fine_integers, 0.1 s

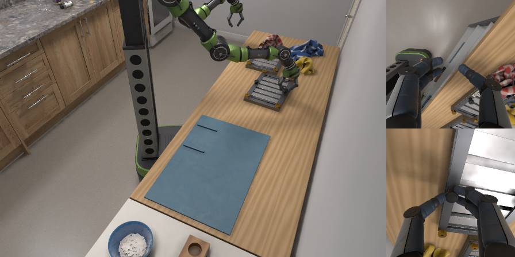R 726 -218 913, 0 0 -100, -95 30 0, 14, tips 0 -16 144, 12 15 146, -12 16 146. L 541 476 997, 0 -1 -100, 100 -4 0, 30, tips 0 24 145, 12 -23 146, -12 -23 147. Base. Camera 95 -1531 1904, 5 72 -69, 100 -7 0
72625,-21765,91272,-18616,25303,20,1450,0,-1579,14440,1151,1532,14570,-1151,1630,14604,54107,47609,99733,22615,21731,-49,2968,0,2397,14543,1151,-2267,14646,-1152,-2297,14655,0,0,0

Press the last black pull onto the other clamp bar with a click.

72507,-21772,90415,-18621,25306,19,0,0,590,13455,1151,-321,13782,-1151,-415,13733,54074,47614,99749,22618,21735,-48,2985,0,2338,14536,1152,-2228,14640,-1151,-2306,14650,-11,-14,-3
